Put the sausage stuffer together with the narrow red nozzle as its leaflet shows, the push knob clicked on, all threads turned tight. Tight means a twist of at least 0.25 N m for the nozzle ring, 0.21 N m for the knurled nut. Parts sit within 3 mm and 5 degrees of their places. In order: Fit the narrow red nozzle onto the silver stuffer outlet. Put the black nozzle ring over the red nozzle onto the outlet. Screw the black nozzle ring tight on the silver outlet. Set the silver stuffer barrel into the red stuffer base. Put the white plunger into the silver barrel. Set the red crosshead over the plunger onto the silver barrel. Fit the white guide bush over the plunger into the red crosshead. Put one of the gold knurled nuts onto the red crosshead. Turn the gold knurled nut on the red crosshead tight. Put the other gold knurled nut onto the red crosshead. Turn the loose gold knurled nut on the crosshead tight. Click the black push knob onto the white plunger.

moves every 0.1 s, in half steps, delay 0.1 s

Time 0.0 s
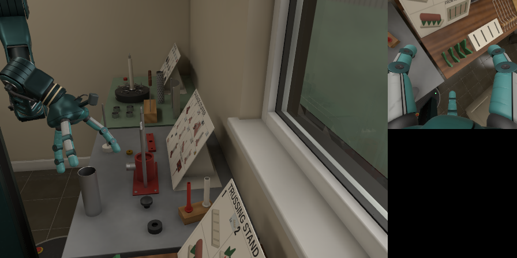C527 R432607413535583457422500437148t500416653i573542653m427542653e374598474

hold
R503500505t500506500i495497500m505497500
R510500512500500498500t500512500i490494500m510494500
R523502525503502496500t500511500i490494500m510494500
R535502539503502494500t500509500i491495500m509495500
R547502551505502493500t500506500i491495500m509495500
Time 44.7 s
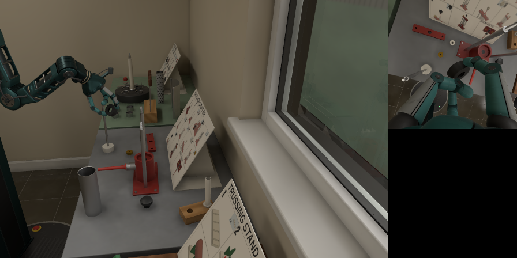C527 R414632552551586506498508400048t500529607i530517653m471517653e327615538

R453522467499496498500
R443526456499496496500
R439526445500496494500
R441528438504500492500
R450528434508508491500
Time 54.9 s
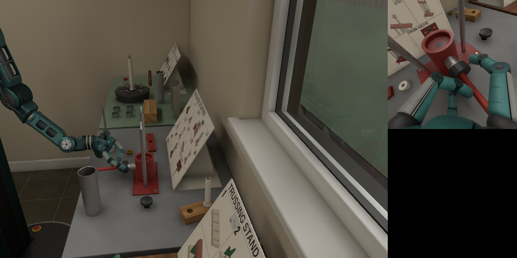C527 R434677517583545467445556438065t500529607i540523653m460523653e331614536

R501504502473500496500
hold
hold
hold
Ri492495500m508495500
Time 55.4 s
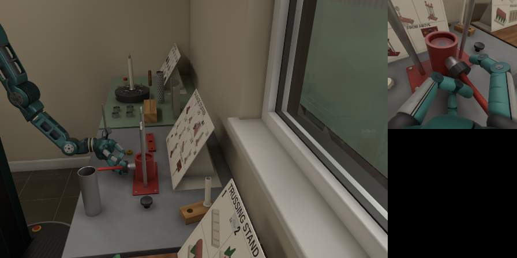C527 R434678518584534457446542427065t500529607i540523653m460523653e337612536

Ri493496500m507496500
Ri493496500m507496500
Ri493496500m507496500
Ri493496500m507496500
Ri493496499
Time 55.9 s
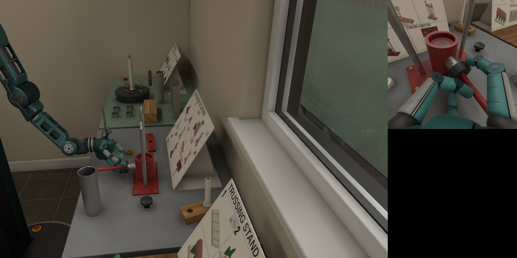C527 R433678518584534457446542427053t500529607i533519653m468519653e337612536

Ri492495498m505497499
Ri491495497m507496498
Ri491495497m509495497
Ri491495497m509495497
Ri491495497m509495497
Rm509495497
R501500502502500499500
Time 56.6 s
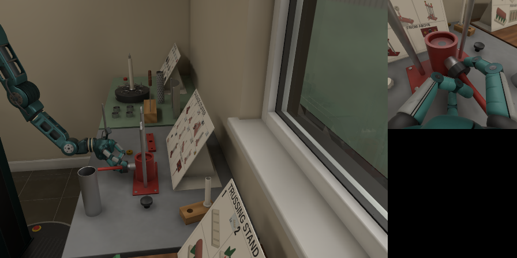C527 R433678517584534457446542427049t500529607i531518653m471517653e337612536

R502496499515500501500
R501494496533500504500
R501490491558500508500
R502488489575500509500
R502488487582500510500
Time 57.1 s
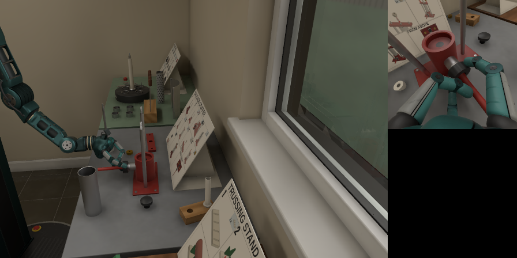C527 R434677517582548469444559442049t500529607i530518653m471517653e331614536

R503492484584500510500
R503494484584500512500
R502496482584500512500
R502500482584500512500
R503502484582500511500
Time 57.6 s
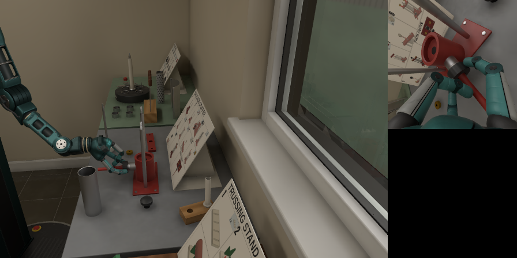C527 R434676514577563512437578494049t500529607i530517652m470517653e331613531

R502502487568500509500
R503502491551500506500
R503502495527500504500
R501500497
hold
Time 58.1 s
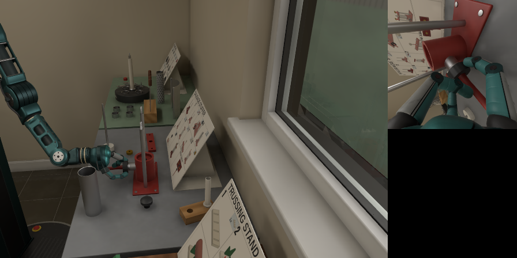C527 R434676512573555540433569528049t500529607i530517652m470517653e344607518

hold
Ri507504500m493504500
hold
Ri507504500m493504500
Ri507504500m493504500
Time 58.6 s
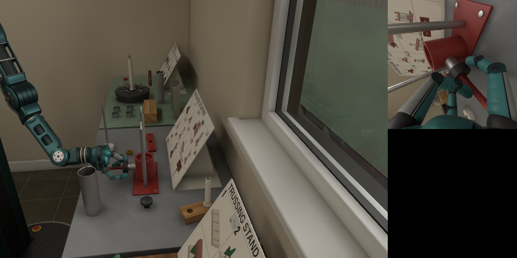C527 R435676512573555540433569528057t500529607i535520652m465520653e345606518

hold
hold
hold
hold
hold
R499498503487502498500m500500499
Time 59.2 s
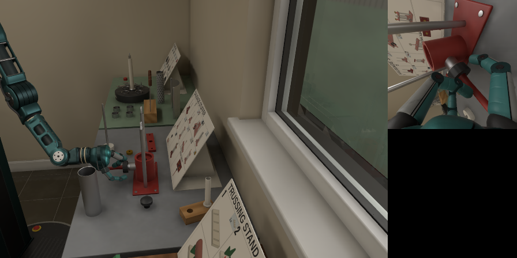C527 R435676512573555540433569528065t500529607i540523652m460523653e345607518

R496498508470502498500
R494496515446500495500
R498494518427500491500
R498496520418500488500
R498500518416500488500
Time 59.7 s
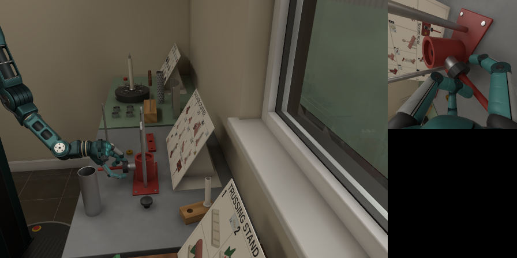C527 R434676513575563518436576502065t500529607i540523652m460523652e333613528

R497504516416500488500
R497506516416500488500
R499510515416500488500
R498510513416500490500
R499508509430500492500
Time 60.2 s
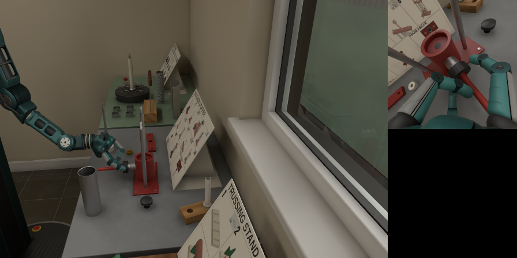C527 R434676516581554478442566452065t500529607i540523652m460523652e329614536

R500506506449498494500
R501504502471498495500
hold
hold
hold
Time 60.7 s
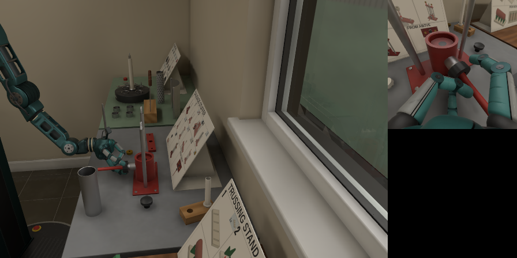C527 R433678518584533457446541426065t500529607i540523652m460523652e337612536

Ri494496501m506497501
hold
Ri493496500m506496501
Ri493496500m507496500
Ri493496500m507496500
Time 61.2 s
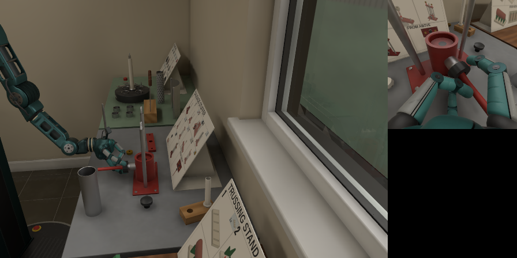C527 R433678518584533457446541427058t500529607i536521653m464521653e337612536

Ri494496499m506496499
Ri493496499m505497499
Ri491495498m508495499
Ri491495497m509495498
Ri491495497m509495497
Rm509495497
hold
R501498502503500501500m509495497
R502496499518500502500
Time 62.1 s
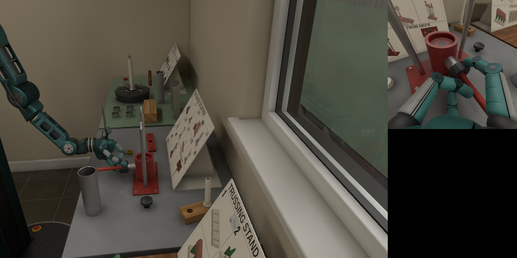C527 R433678517584534457446541427049t500529607i530517653m471517653e337612536

R501494496535500505500
R501490491558500508500
R502490489575502509500
R502490487584502510500
R503492484586500511500
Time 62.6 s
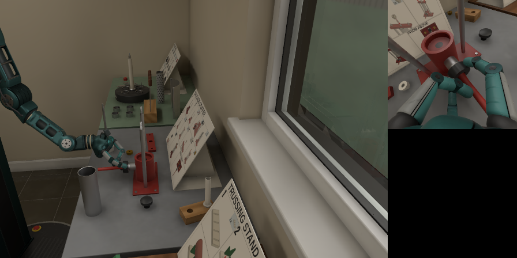C527 R434677516582551473443562446048t500529607i530517653m470517653e329614536

R502496482586500511500
R502498482586500511500
R502500482586502511500
R503502484582502511500
R503504489564500508500
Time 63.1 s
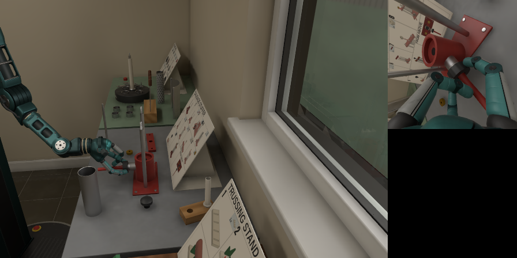C527 R434676513576563518436577502049t500529607i529517653m470517653e334613528

R501504491544500506500
R501502496524500502500
hold
hold
hold
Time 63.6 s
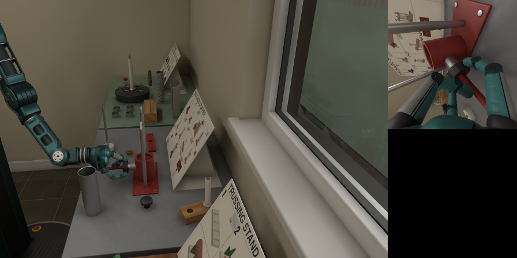C527 R434676512573555540433569528049t500529607i529517653m470517653e344607519

Ri507504500m493504500
hold
Ri507504500m493504500
Ri507504500m493504500
hold
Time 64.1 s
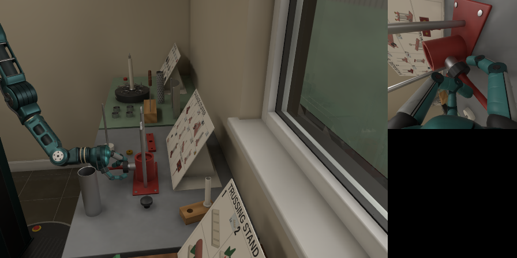C527 R434676512573555539433569528057t500529607i535520653m464521653e344607519

hold
hold
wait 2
R501498504485500499500
R500496506468500498500
R498496513446500495500
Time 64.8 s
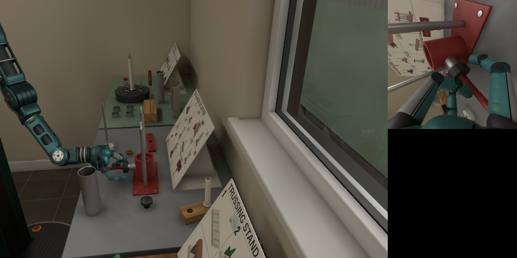C527 R435676512574557537433570526065t500529607i540523653m460523653e342608520

R498496518429500490500
R496498520418500488500
R498500518416500488500
R498502518416500488500m500500499
R499506515416498488500
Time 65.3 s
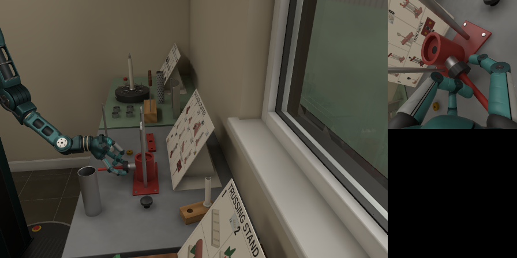C527 R434676515577563504438577485065t500529607i540523653m460523653e330614533

R499510515416498488500
R498510513416500490500
R499508509430500492500
R500506506449500492500
R501504502471500495500
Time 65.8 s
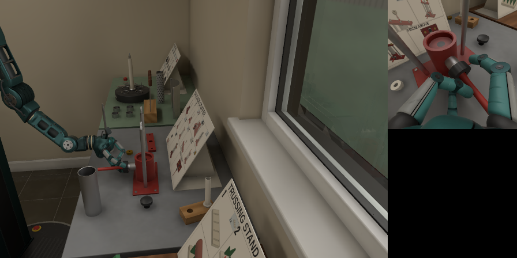C527 R434677517582543463444552435065t500529607i540523653m460523652e332614536

hold
hold
hold
Ri493496501m506497501
Ri493496500
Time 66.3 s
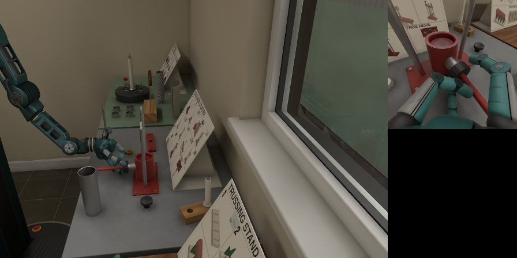C527 R434678518584534457446541427065t500529607i540523653m460523652e337612536

Ri493496500m506496501
Ri493496499m507496500
Ri493496500m507496500
Rm507496500
Ri493496500
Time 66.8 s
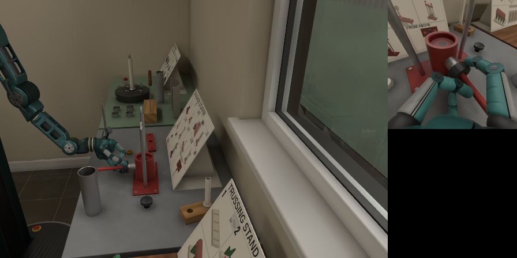C527 R434678518584534457445541427052t500529607i531518653m468519653e337612536

Ri492495498m507496498
Ri491495497m509495497
Ri491495497
Ri491495497m509495497
Rm509495497
R501498502503498501500
R502496499518498502500
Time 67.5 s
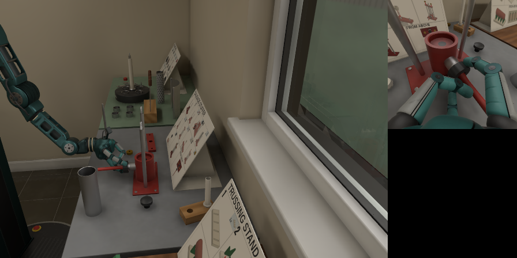C527 R434678517584534457445541427048t500529607i530517653m471517653e337612536

R501494496535500505500
R502490493558500508500
R502488489575500509500
R503490484584502510500
R503492484586502511500
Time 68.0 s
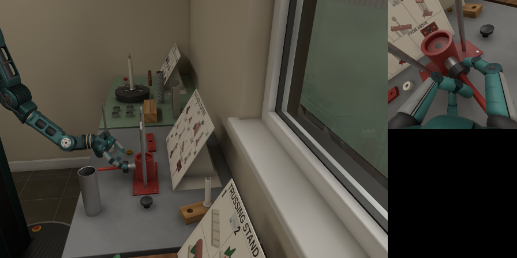C527 R434676516581554477443565451048t500529607i529517653m470517653e329614536

R503494484586500511500
R502496482586500511500
R502500482586502511500
R503502484582502511500
R502504489564500508500
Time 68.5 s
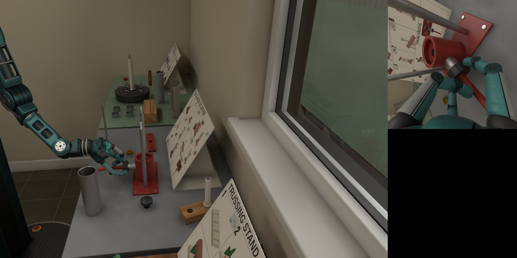C527 R434676513575562523435576508048t500529607i529517653m470517653e334613528

R501502491544500506500
R501500496525500504500
hold
hold
hold
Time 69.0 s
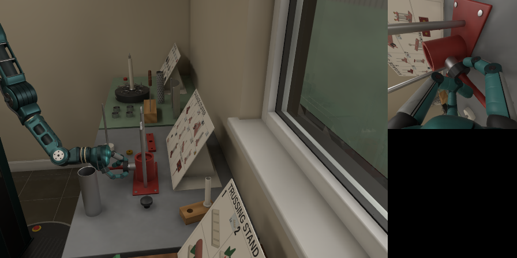C527 R434676512573556540432568528048t500529607i529517653m470517653e343607519

Ri507504500m493504500
hold
R500500500i507504500m493504500
Ri507504500m493504500
hold
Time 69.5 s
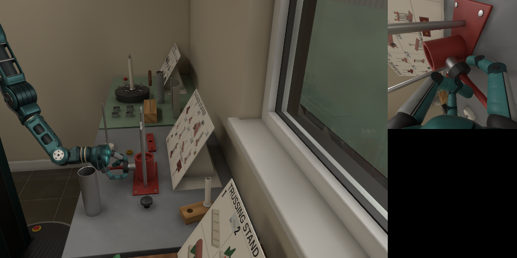C527 R435676512573556540432568528057t500529607i535520653m464521653e343607519

hold
Rm499501499
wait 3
Ri500500499
hold
R500500500497500499500
R501500504484500497500
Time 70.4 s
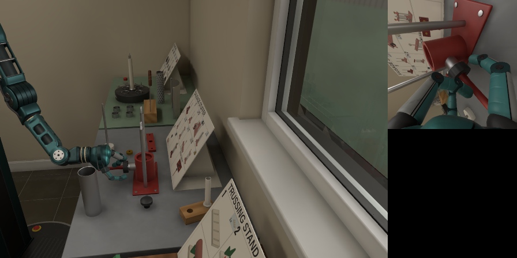C527 R435676512573556540432568528064t500529607i540523653m460523652e343607519

R501498508469500496500
R496498514447500493500
R495496516429500490500
R496498518418500488500
R498500518416500488500
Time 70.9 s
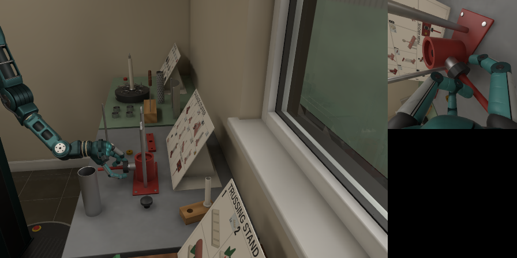C527 R434676513576563519436577502064t500529607i540523652m460523652e334612528

R498504518416500488500
R499506517416500488500
R499510515414500489500
R498510513416500488500
R499508509431500489500
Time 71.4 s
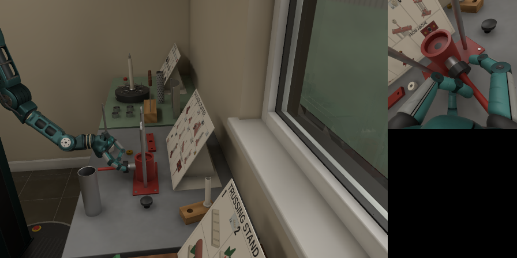C527 R434677517581552473443563447064t500529607i540523652m460523652e329614536

R500506506449500494500
R503504501472500497500
hold
hold
R498500501
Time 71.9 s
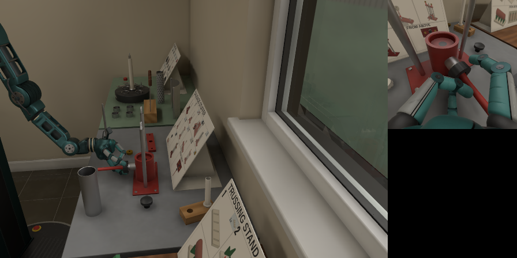C527 R434678518584533457446541427064t500529607i540523652m460523652e339612536

hold
hold
Ri494496500m506496500
Ri494497501m506497501
Ri494497501m506497501
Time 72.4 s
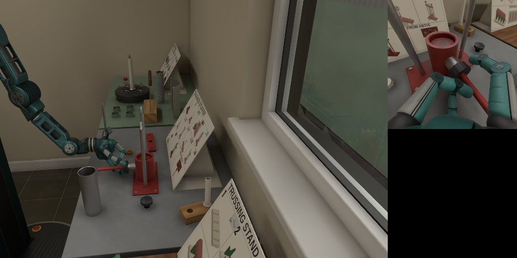C527 R434678518584533457446541427064t500529607i540523652m460523652e338612536

Ri494497500m506496500
Ri493496500m507496500
Ri493496500m507496500
Ri493496500
Ri492495499m505497499
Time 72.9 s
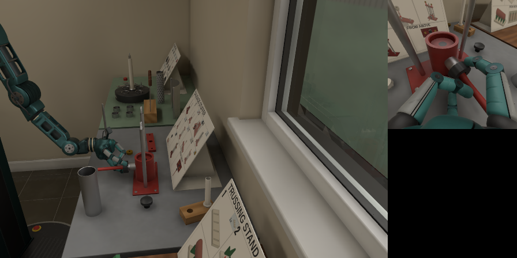C527 R434678518584533457446541427050t500529607i531518653m470517653e338612536

Ri491495497m507496498
Ri491495497m509495497
Ri491495497m509495497
Rm509495497
R500500500502500499500m509495497
R501496497518500502500
R503494495535500505500
R501490491558500508500
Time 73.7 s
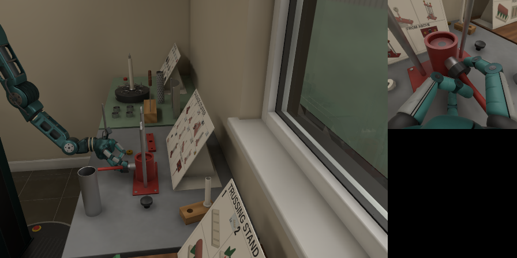C527 R434678517583538459445546430048t500529607i530518653m471517653e336612536

R502488489575500509500
R503490484584500510500
R503492484585500509500
R502494482586500511500
R504498482586500511500
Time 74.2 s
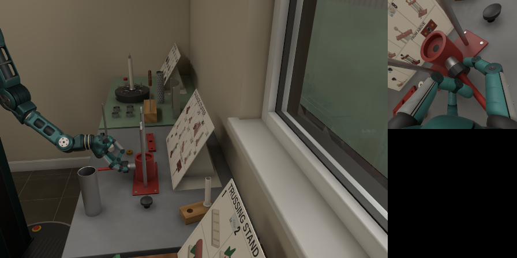C527 R434676515579561494440575472048t500529607i530517653m471517653e329614534

R504500482586500511500
R503502484582500511500
R502504487564500508500
R503504491544500506500
R501502496525500504500
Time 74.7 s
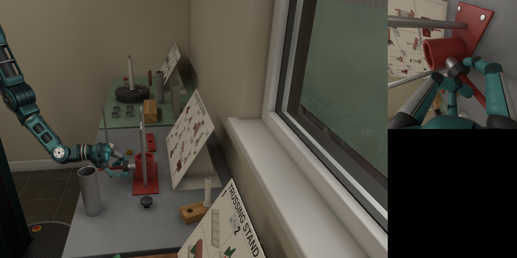C527 R435676512574558533434572520048t500529607i530517653m470517653e340610523

hold
hold
hold
Ri507504500m493504500
hold
R500500500i507504500m493504500
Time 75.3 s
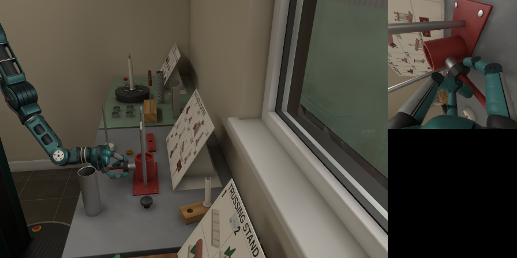C527 R435676512573556539433569528049t500529607i530517653m470518653e344607519

Ri507504500m493504500
hold
hold
hold
hold
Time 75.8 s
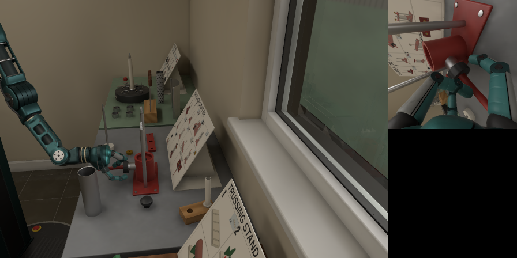C527 R435676512573556539433569528064t500529607i540523653m460523653e344607519

hold
R501500504484500497500
R500498506469500496500
R496496514447500493500
R497494516429502490500
R496498520418502488500
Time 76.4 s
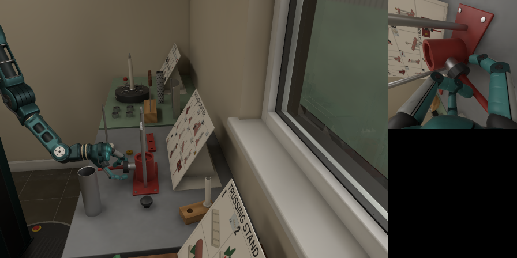C527 R435676513575561527435575513065t500529607i540523653m460523653e337611525

R498500520416500488500
R498504518416500488500
R499506515414500489500
R496510514414500489500
R498510513418500489500
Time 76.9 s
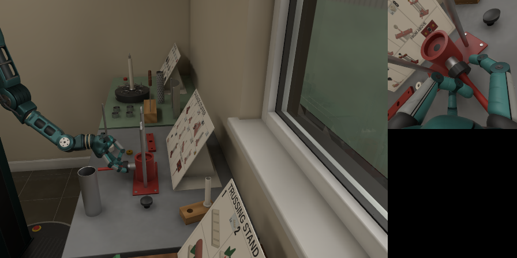C527 R434676516581556481442569457065t500529607i540523653m460523653e329614535

R499508509432500491500
R500506506447500494500
R503504501472500497500
R502502499489500498500
hold
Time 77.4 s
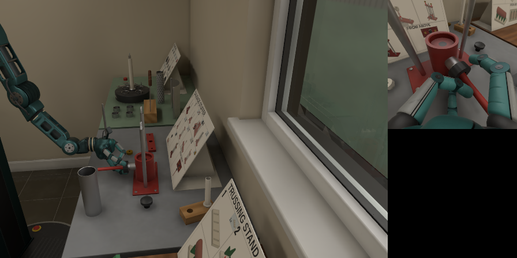C527 R434678518584534457445542427065t500529607i540523653m460523653e338612536

hold
Ri492495500m508495500
Ri493496500m507496500
Ri493496500m507496500
Ri493496500m507496500
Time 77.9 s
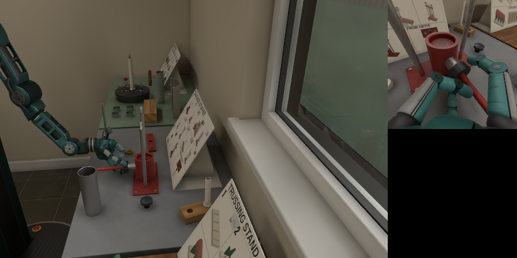C527 R434678518584533456446541427057t500529607i535520653m465520653e339612536

Ri493496500m507496500
Ri494496499m505497499
Ri492495498m506497499
Ri491495497m508495497
Ri491495497m509495497
Ri491495497m509495497
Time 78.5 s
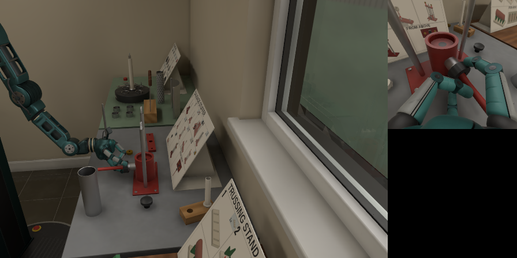C527 R434678517584533456446541427049t500529607i530517653m470517653e339612536

Rm509495497
hold
R501498502503500501500
R500496500518500502500
R501494496535500505500
R502490493559498507500
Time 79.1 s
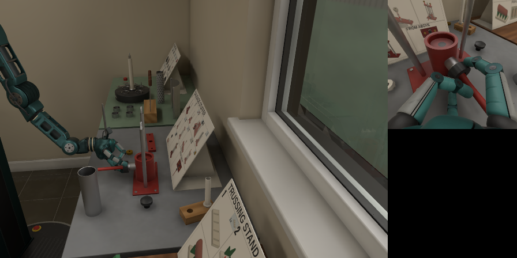C527 R434678517583537459445546430049t500529607i530518653m471517653e337612536

R501488489575500509500
R501488485584500510500
R503492484586500511500
R502494482586500511500
R502496482586500511500
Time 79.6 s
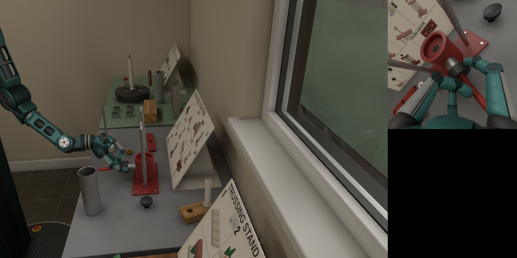C527 R435676515579561494440575472049t500529607i530517653m470517653e329614534

R502500482585500509500
R503502484582500511500
R502502487565500510500
R501502491544500506500
R501500496522502503500
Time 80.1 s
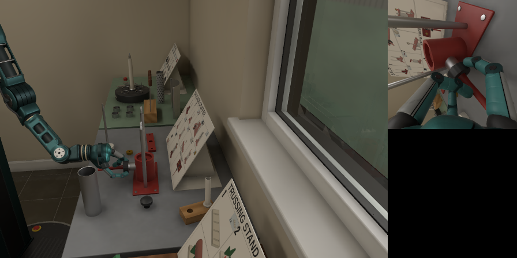C527 R435676512574557536434571523049t500529607i530517653m470517653e340609522

hold
hold
R500498500500500500500i507504500m493504500
hold
Ri507504500m493504500
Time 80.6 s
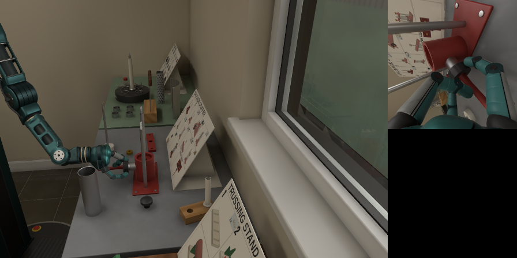C527 R435676512574556539433569528052t500529607i532519653m468518653e344607519

Ri507504500m493504500
hold
Ri503502500
hold
hold
hold
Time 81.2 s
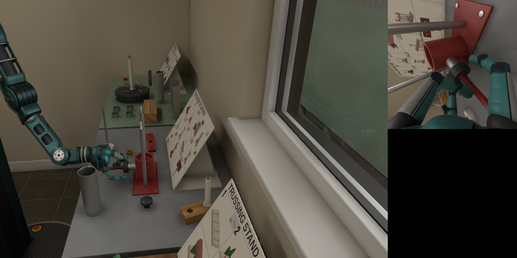C527 R435676512574556539433569528065t500529607i540523653m460523653e343607519

hold
R499500503487498498500
R498500507470498498500
R498498511447498494500
R497496516429500490500
R496496518418500488500
